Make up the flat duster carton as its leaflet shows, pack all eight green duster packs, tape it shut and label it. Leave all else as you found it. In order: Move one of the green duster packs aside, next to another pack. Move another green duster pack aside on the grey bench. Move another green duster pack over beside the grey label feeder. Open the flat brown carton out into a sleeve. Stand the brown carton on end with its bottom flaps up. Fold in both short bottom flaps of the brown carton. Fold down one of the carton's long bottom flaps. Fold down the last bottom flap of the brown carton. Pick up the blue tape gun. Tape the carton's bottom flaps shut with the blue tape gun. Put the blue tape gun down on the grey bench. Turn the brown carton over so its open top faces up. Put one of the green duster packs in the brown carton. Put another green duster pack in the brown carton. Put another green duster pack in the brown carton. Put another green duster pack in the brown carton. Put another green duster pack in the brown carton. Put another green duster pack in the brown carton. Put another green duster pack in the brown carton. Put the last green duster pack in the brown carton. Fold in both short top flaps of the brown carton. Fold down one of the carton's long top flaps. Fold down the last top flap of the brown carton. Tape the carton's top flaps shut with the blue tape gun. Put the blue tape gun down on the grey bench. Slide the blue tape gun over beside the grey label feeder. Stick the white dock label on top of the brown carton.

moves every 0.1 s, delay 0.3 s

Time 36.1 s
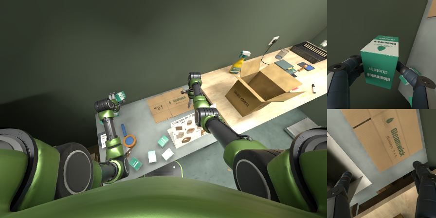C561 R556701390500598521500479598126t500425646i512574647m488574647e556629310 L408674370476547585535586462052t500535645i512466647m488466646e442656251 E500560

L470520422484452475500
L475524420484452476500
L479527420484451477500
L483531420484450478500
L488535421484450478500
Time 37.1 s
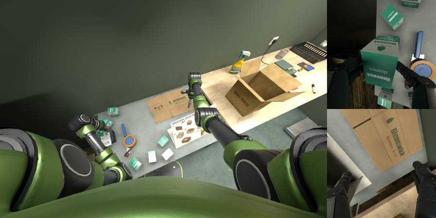C561 R556701390500598521500479598126t500425646i512574647m488574647e556629310 L385693310464593501587533536052t500535645i512466647m488466646e447657242 E500560

L512565444493450486500
L514561453495456489500
L514551462496464492500
L511534476497477495500
L506518487
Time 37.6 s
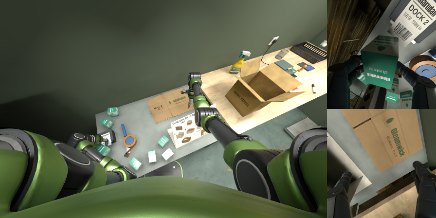C561 R556701390500598521500479598126t500425646i512574647m488574647e556629310 L387716284500597474550522584052t500535645i512466647m488466646e452656240 E500560

L503507494499495500500
hold
hold
hold
L500511499501501500500
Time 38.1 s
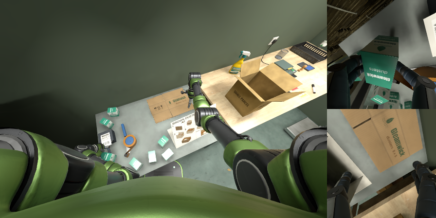C561 R556701390500598521500479598126t500425646i512574647m488574647e556629310 L391730275516595473523523595052t500535645i512466647m488466646e456656239 E500560

L500522499502501500500
L500526499
L501523499t500493499i500505499m500505499
L501515499t500498500i500502500m500502500
Lt500501500i500499500m500499500
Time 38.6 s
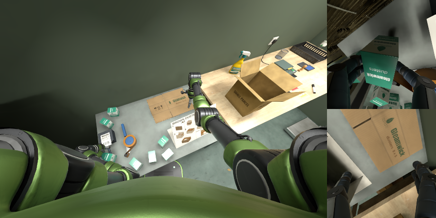C561 R556701390500598521500479598126t500425646i512574647m488574647e556629310 L391733274516595473522523595052t500535645i512466647m488466646e455656239 E500560

Lt500502500i500498500m500498500
Lt500503500i500497500m500497500
Lt500504500i500496500m500496500
Lt500506500i500494500m500494500
hold
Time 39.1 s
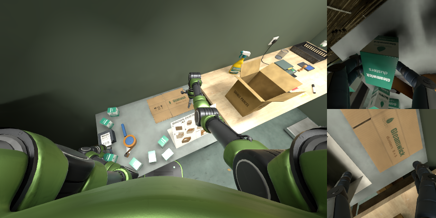C561 R556701390500598521500479598126t500425646i512574647m488574647e556629310 L391739274516595474522522595055t500537645i512464647m488464647e454656240 E500560

hold
Lt500501500
hold
hold
L500498500
L500490500
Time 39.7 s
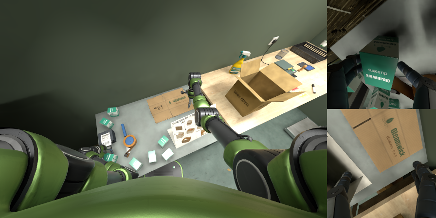C561 R556701390500598521500479598126t500425646i512574647m488574647e556629310 L391739274516595474522522595068t500543645i512458647m488458647e454656240 E500560

L500481500
L500473499
L503470502500501500500t500496500i500504500m500504500
L516473517497504496500t500488500i500512500m500512500
L531477536493508492500t500488500i500512500m500512500
L544480551490511490500t500488500i500512500m500512500
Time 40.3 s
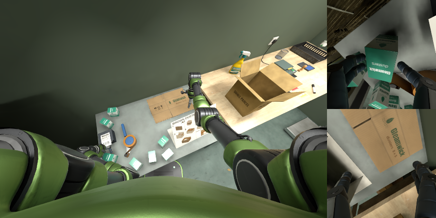C561 R556701390500598521500479598126t500425646i512574647m488574647e556629310 L391735275515595474522522595068t500543645i512458647m488458646e455656239 E500560

L553481559489514490500t500488500i500512500m500512500
L559482562490517492500t500488500i500512500m500512500
L563482563492520495500t500498500i500501500m500501500
L565484562496523498500t500495499i500504499m500504499
L566486561500525500500t500496500i500504500m500504500
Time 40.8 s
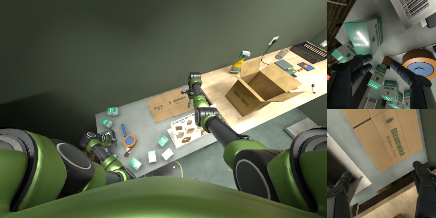C561 R556701390500598521500479598126t500425646i512574647m488574647e556629310 L404724290520590462536529589034t500526646i512474647m488474647e452656238 E500560

L567489561506527502500t500497500i500503500m500502500
L568492561511529503500t500496499i500504499m500504499
L568495561517530503500t500499500i500501500m500501500
L567497560521531503500t500497499i500503499m500503499
L567499559525532502500t500500501i500502501m500502501
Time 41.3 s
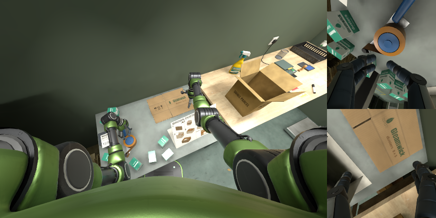C561 R556701390500598521500479598126t500425646i512574647m488574647e556629310 L426719312509588454560532573022t500520645i512480647m488480646e444657245 E500560

L566500559529532502500t500498500i500501500m500501500
L566499559533532502500t500501501m500501501
L565497557535531502500
L558495550534528502500
L549494540530523502500
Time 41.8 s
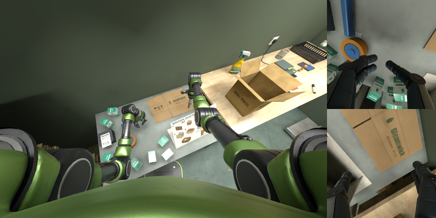C561 R556701390500598521500479598126t500425646i512574647m488574647e556629310 L454719338488598484587518546017t500517645i512483646m488483646e445656252 E500560

L532495526521515501500
L517496514
hold
L502499502
hold
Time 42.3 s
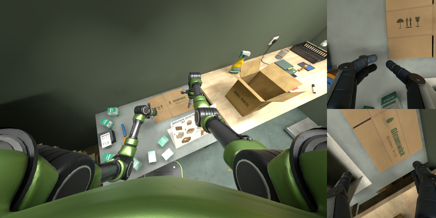C561 R556701390500598521500479598126t500425646i512574647m488574647e555629310 L473717356487596526598508521018t500518646i512483646m488483647e447656253 E500560

hold
B500500501
B503499509
B508498523
B514497540
B519496553
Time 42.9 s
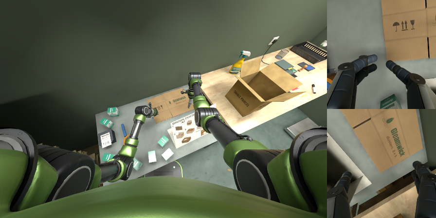C561 R556701390500598521500479598126t500425646i512574647m488574647e556629309 L475717357488595529598507519018t500518646i512483646m488483647e447656253 E500560

B522496563
B524496569
B524496570
B523495566
B520496558
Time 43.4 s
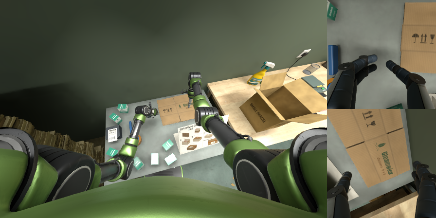C561 R556701390500598521500479598126t500425646i512574647m488574647e557629307 L474717358487595529598507519018t500518646i512483646m488483647e447656254 E500560

B516497547
B511498532
B505499515
hold
hold
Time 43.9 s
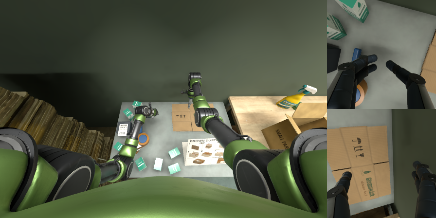C561 R556701389500598521500479598126t500425646i512574647m488574647e556629307 L475717357488595529598507519018t500518646i512483646m488483647e447656252 E500560

hold
hold
hold
R502504499500498499500t500502500i500498500m500498500 L505504498503510506500
R504507496500495498500t500511500i500489500m500489500 L511508495506522513500
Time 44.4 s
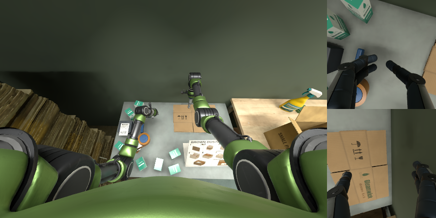C561 R556700390500598521500479598126t500425646i512574647m488574647e555629310 L475717358488595529598507519018t500518646i512483646m488483647e447656254 E500560

R508511493500493497500t500512500i500488500m500488500 L518512491509534521500
R510512492501491496500t500511499i500489499m500489499 L523513490511543525500
R512514492501490496500t500510499i500490499m500490499 L526513491512548527500
R512515493501490495500t500511500i500489500m500489500 L528512492512550527500
R513515494501489495500t500512500i500488500m500488500 L529511492512551527500
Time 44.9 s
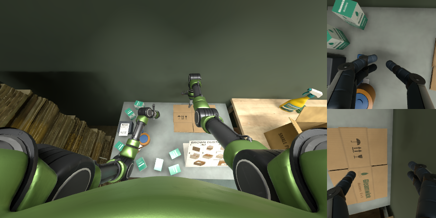C561 R557703389501598521496479598113t500434646i512564647m488564647e556630309 L477719356483592536598517502018t500518646i512483646m488483647e447656252 E500560

R513515494501489494500t500513500i500487500m500487500 L530510492511551527500
R513514494501489494500t500512500i500488500m500488500 L531509492511552527500
R514513494502489494500t500512500i500488500m500488500 L532509492510552527500
R514513494502489495500t500512500i500488500m500488500 L533508492509552527500
R515513495502489495500t500512500i500488500m500488500 L533508492509552527500
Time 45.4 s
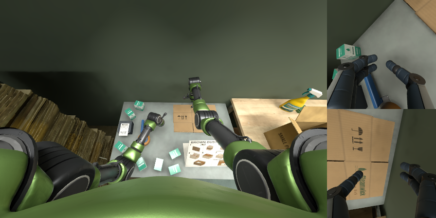C561 R562709387504597522480479596076t500453645i512546646m488546646e556632307 L489724354486575564562557447018t500518646i512483646m488483647e448656251 E500560

R515513496502489494500t500512500i500488500m500488500 L533508492509552527500
R516513496502489494500t500512500i500488500m500488500 L532509492508552528500
R516513496501488494500t500512500i500488500m500488500 L531509493508552528500
R516512495501488494500t500503500i500498500m500498500 L530508493509552528500
R516512496502488494500t500510497i500492498m500492498 L530508494509552528500
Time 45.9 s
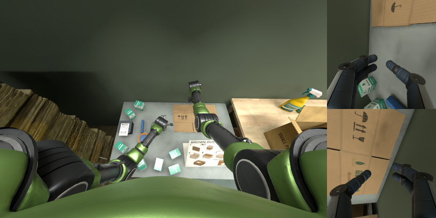C561 R568715386507596526464479591041t500470646i512529647m488529647e556634304 L502727352511565575492576435018t500518646i512483646m488483647e450656252 E500560

R516512496502488495500t500502500i500498500m500498500 L529508495509551529500
R516512496502487495500t500510497i500492498m500492498 L528509496509551529500
R516512495502487495500t500500501i500499501m500499501 L527509497510551529500
R516511495502486495500t500505499i500496499m500496499 L525509498510551529500
R516511495502486495500t500511496i500491497m500491497 L524509498511551530500
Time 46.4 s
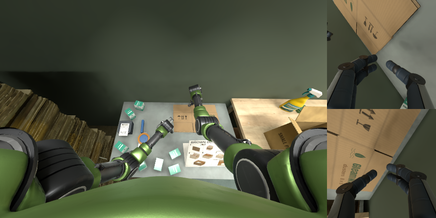C561 R574720385510595529450480584020t500482644i512519646m488519646e557637301 L514730350535565568434568468018t500518646i512483646m488483647e453656254 E500560

R516512494502486495500t500501500i500498500m500498500 L523508500511550530500
R516512494502486495500t500494502i500503501m500503501 L522508500511550530500
R515512493502486495500i500505502m500505502 L521507501512550530500
R515511494502486495500t500495502 L520507501512550530500
R515511492502486495500 L519507501513550529500
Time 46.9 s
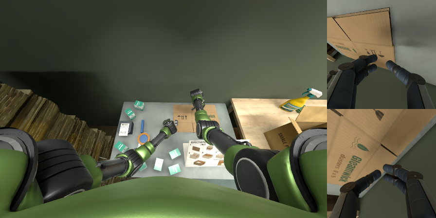C561 R581725383510594533432482571006t500489643i512512645m488512645e558640296 L525734349547575546413531539018t500518646i512483646m488483647e458654258 E500560

R514511492501486496500 L518507501513549529500
R514511491501486496500 L516506501513544525500
R513510491501486496500 L513504501511536521500
R512510490502486497500 L508503500507524514500
R512510489502486497500
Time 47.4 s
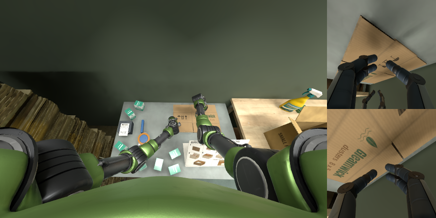C561 R587730381509593537419486557017t500482645i512516646m488516646e560644291 L533738350539587529454492588018t500518646i512483646m488483647e464653263 E500560

R511509488501486497500
R510509488501487497500
R510508488501487497500
R509508487502488497500
R509508487502488497500
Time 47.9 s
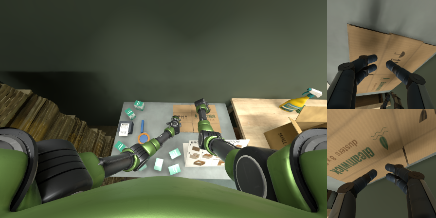C561 R592734378506592539410488542017t500482646i512516646m488516646e561647284 L536739350533591526481479596018t500518646i512483646m488483647e466652265 E500560

R508508485501488497500
R507506487501489497500
R505505489501491498500
R503502493
hold
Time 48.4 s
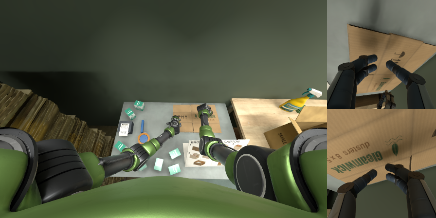C561 R596738373502591541403491524017t500482646i512516646m488516646e562650277 L536739350533591526481479596018t500518646i512483646m488483647e466652265 E500560

hold
hold
hold
hold
L498499499
R498499499
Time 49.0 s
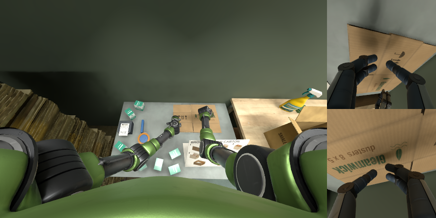C561 R597739371501591542402492518017t500482646i512516646m488516646e562651273 L536739350533591526481479596018t500518646i512483646m488483647e466652265 E500560

hold
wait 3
R499506499 L499507498
R499514498 L499515497501501500500
R499521498 L499522497
R499523498 L499523498
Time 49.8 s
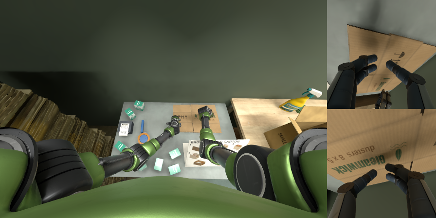C561 R597739371501591542402492518017t500482646i512516646m488516646e562651273 L535739350533591526481479596018t500518646i512483646m488483647e466652265 E500560

R499520498 L500520499501500499500
R499516499 L499516498
R499512499 L499513499
R499510499 L499511498500500500500
R497508498i500501501 L497507499i500500501
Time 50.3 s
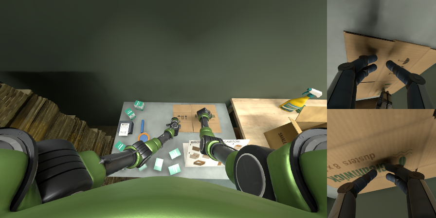C561 R597746370501591542402492518017t500482646i512516646m488516646e563650277 L535747350533591527482478596018t500518646i512483646m488483647e470650268 E500560

R496507498i500502502 L494506499
R491507498 L489505501i500497503
R485507498i500503503 L483505501
R478507498i500505503 L476505501i500494504
R471507497 L471504500i500492504
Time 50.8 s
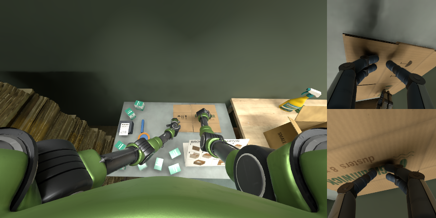C560 R597749372501590543402492518017t500481646i512515645m488516646e564648283 L536750351534590527481478596016t500518646i512487644m488483647e473648273 E500560

R465507497i500510505 L465504499i500490505
R461507497t500503500i500511505 L460504499i500489505
R458507497i500513505 L457504499i500488505
R455507498i500516506 L456502500
R452507497t500503500i500518506 L454501500i500495501
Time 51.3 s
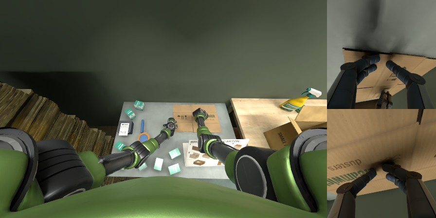C561 R590749372502590543402493518016t500480646i512510644m488516646e560649281 L528750351534590527481478596015t500518646i512489644m488483647e466651269 E500560

R450507497i500519506 L451501499
R449507497i500521506 L450501499
R449507497 L450501500
R450507497i500521506 L451501500
R452507497t500499500i500522506 L452501501i500497501
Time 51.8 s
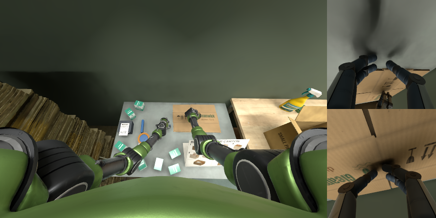C561 R572749373502590543402493518012t500483645i512510644m488516646e555650280 L510751351534590527481479596018t500518646i512482647m488483647e456654262 E500560

R455507495i500524507 L454501500
R458507492t500498500i500525507 L457501500
R463507488i500526506 L461501499i500497501
R468507485t500498500i500527506 L465501499
R475507484t500498500i500528506 L470501499i500497501
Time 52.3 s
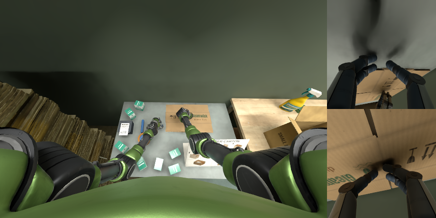C561 R554749373501590543402493518012t500484645i512511644m488516646e549649282 L492751352534590527481479596018t500518646i512482647m488483647e449656255 E500560

R482507484i500526506 L476500500i500497501
R488507486 L483500501
R492508489 L488500501
Ri500520505
Ri500518505
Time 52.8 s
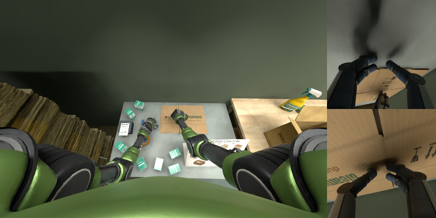C561 R544749369501590543402492518019t500482645i512520646m488516646e546649279 L481751352534590527481479596018t500518646i512483647m488483647e447656251 E500560

R498508494i500517505
Ri500517505 L498501500
Ri500516505
hold
R499506494i500516505 L499498500
R499494494i500515505 L498486500i500499501
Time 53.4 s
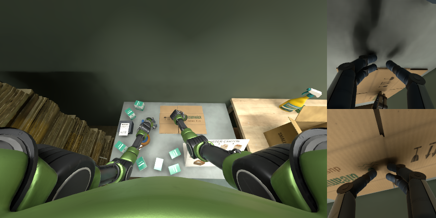C561 R542748368500590543402491518020t500481645i512520647m488516646e545650278 L479751352533590527481478596018t500518646i512482647m488483647e446656251 E500560

R502482495498500499500 L498473501499499500500t500504500i500495500m500496500
R516476501494502502500i500512503 L497469508491491498500t500512500i500488500m500488500
R534474508489504507500i500497499 L495473513481482495500t500520500i500482499m500480500
R550477510485505511500i500487496 L498480515475472488500m500482500
R559480511484505515500i500486495 L502485512473465482500i500490499
R564482508485504517500i500490496 L506489508474460478500
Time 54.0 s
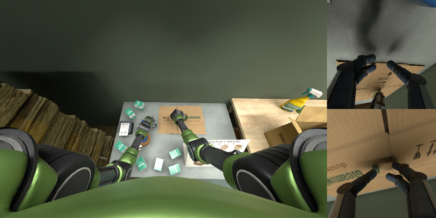C561 R543746366500591542402492518025t500481645i512532652m488516646e547651273 L478746352533591526480479596022t500520646i512479647m488482647e446657247 E500560

R566482505488502518500 L508491504475457476500
R568483498492500518500 L507492502476456476500
R570485493495498518500 L506493500477455476500
R571490485499496517500 L504494501477454476500
R572497479502494515500 L503496501477454477500
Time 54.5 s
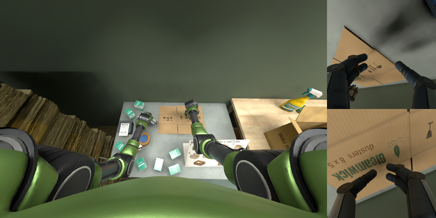C561 R565737369484596523406478527019t500481645i512518647m488516646e556649280 L479739356546588512439521577059t500539646i512462646m488462647e447656256 E500560

R571507470506493512500 L500497502478454478500
R567516463509493508500 L498498502478453479500
R555523460510494504500 L495498502478453479500
R540524462509496501500 L492499502478452479500
R524517474 L490499503478452479500
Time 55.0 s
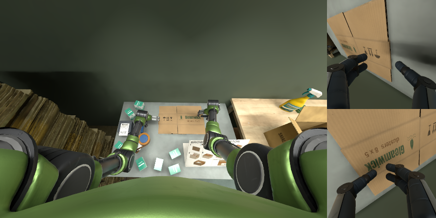C561 R592734365461590519412458523018t500481645i512518647m488516646e569647281 L481737357563575521422560518059t500539646i512462646m488462647e447655262 E500560

R511510485503499499500 L487500504478452480500
L485500506478453480500
L482500506478453480500
L480499507479453479500
L478497507479452479500
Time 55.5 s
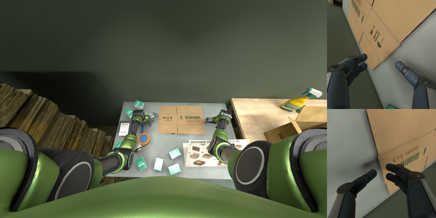C561 R607742353457586526413452513018t500481645i512518647m488516646e574649274 L479736359562566542452575454059t500539646i512462646m488462647e446655264 E500560

L476496508480452479500
L474495509481452478500
L471493511482452477500
L469491513483453476500
L470490513486458478500
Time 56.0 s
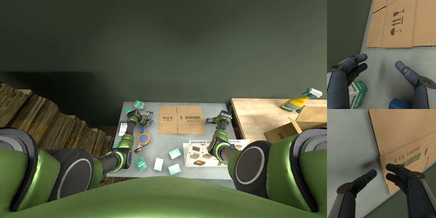C561 R608742352457587526413453513018t500481645i512518647m488516646e574650273 L471736363547565560515561422059t500539646i512462646m488462647e444654263 E500560

L474491511489465481500
L482493507493477487500
hold
hold
hold
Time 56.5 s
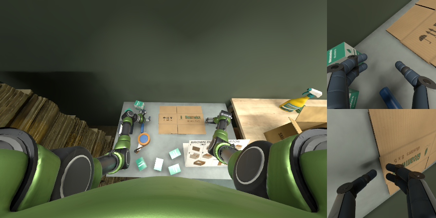C561 R608742352457587526413453513018t500481645i512518647m488516646e574650274 L459733368528568567573531439059t500539646i512462646m488462647e442655262 E500560

hold
hold
R497507499
R494515499
R491521498
R490522499
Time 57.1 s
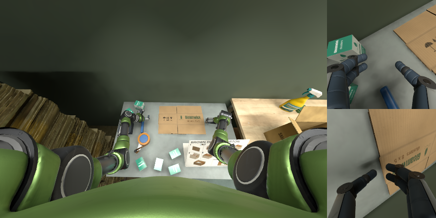C561 R608742352457587526413453513018t500481645i512518647m488516646e574650274 L457732369525569568581524446059t500539646i512462646m488462647e442655262 E500560

R488517499
R486511499
R480504499
R474501499
R469500499
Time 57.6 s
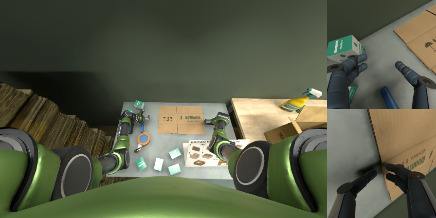C561 R605750352457586526413453513018t500481645i512518647m488516646e575648276 L457732369525569568581524446059t500539646i512462646m488462647e442655262 E500560

R466500499t500501500
R465500499
R466500500
R471499500t500501501
R477499500
